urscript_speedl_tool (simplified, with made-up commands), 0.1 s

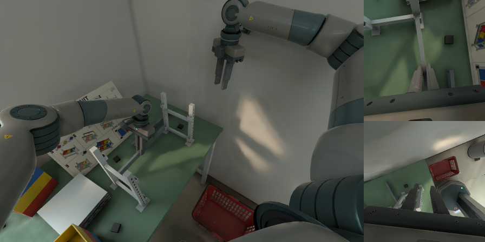R 166 356 583, 0 100 0, 43 0 -90, 36. L -205 651 439, -14 97 -22, -85 0 53, 12. Base. Head -26 45. Camera 700, 0 71 71, 100 0 0

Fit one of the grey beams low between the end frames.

right: speedl(in_tool([0.000, 0.000, 0.000, 0.00, 0.00, 0.00]), a=5)
right: rq_move(184)
left: speedl(in_tool([0.000, 0.000, 0.000, 0.00, 0.00, 0.00]), a=5)
left: rq_move(192)
set_base([0.000, 0.000, 0.00])
set_head([0.00, 0.00])
